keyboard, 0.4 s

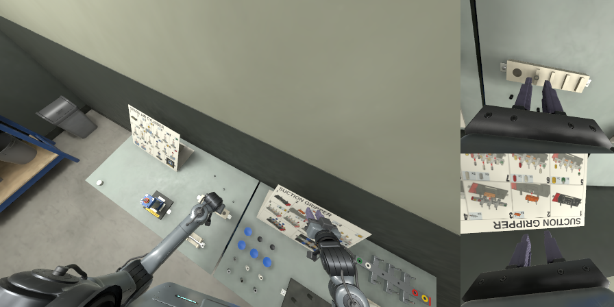R 342 678 57, 18 71 68, -97 1 26, 30. L -77 922 106, 0 100 0, -87 0 49, 24. Base. Head 15 64. Camera 992, 0 90 44, 100 0 0

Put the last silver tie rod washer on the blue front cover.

L> d1 f3 e1
